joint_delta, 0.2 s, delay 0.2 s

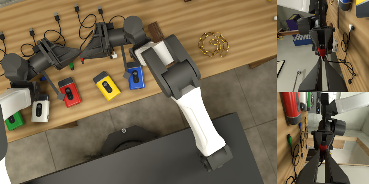R joints 13 61 99 -73 21 93, 490 -18 885, 13 99 2, 0 -2 100, 13. L joints 16 56 103 -65 34 85, 508 -3 887, 30 -95 -4, 0 5 -100, 7. Camera 229 -124 1670, 12 -3 -99, -31 -95 -1

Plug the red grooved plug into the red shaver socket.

R501500500502501499490 L483488529497492498500
